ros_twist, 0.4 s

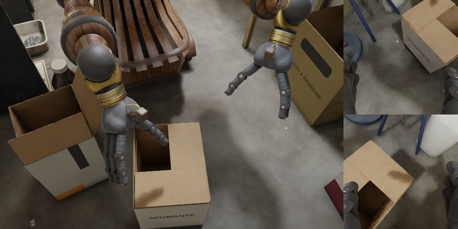R 631 -184 425, 63 13 -76, 45 -87 22, 126, tips 0 -76 145, 23 74 147, 0 74 147, -23 74 147. L 592 138 437, 46 -50 -73, -83 -54 -15, 126, tips 0 76 145, 23 -74 147, 0 -74 147, -23 -74 147. Camera 928 -229 1044, -51 21 -83, 37 93 0

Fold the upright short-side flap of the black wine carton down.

right_twist: {linear: {x: -0.045, y: -0.048, z: 0.064}, angular: {x: 0.00, y: 0.00, z: 0.00}}
right_gripper: {position: 0.126}
right_thumb: {thumb_x: 0.000, thumb_y: 0.000, thumb_z: 0.000}
right_index: {index_x: 0.000, index_y: 0.000, index_z: 0.000}
right_middle: {middle_x: 0.000, middle_y: 0.000, middle_z: 0.000}
right_ring: {ring_x: 0.000, ring_y: 0.000, ring_z: 0.000}
left_twist: {linear: {x: 0.000, y: 0.000, z: 0.000}, angular: {x: 0.00, y: 0.00, z: 0.00}}
left_gripper: {position: 0.126}
left_thumb: {thumb_x: 0.000, thumb_y: 0.000, thumb_z: 0.000}
left_index: {index_x: 0.000, index_y: 0.000, index_z: 0.000}
left_middle: {middle_x: 0.000, middle_y: 0.000, middle_z: 0.000}
left_ring: {ring_x: 0.000, ring_y: 0.000, ring_z: 0.000}
